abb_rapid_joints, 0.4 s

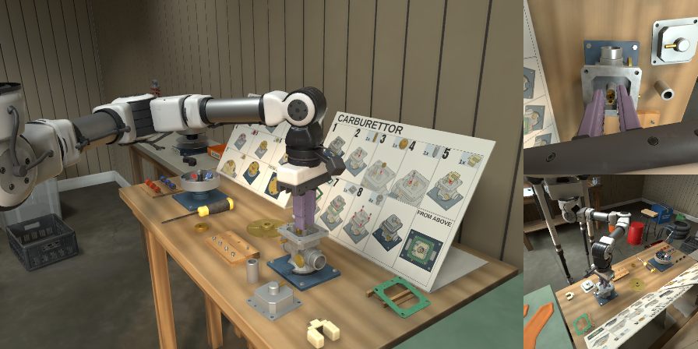R joints -51 90 85 103 90 95 17, 742 -2 114, 1 1 -100, -94 -35 -1, 17. Torso joints 644. Base. Camera 341 -644 462, 41 85 -32, 90 -44 -3
MoveAbsJ [-51.2,89.9,85.1,103.5,89.6,94.9,17.1], vmax, fine, tool0;
g_MoveTo 16.9;
Set_torso [643.7];
Set_base [0.0,0.0,0.0];

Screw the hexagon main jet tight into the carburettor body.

MoveAbsJ [-51.4,89.8,84.8,103.6,89.5,94.8,-33.2], vmax, fine, tool0;
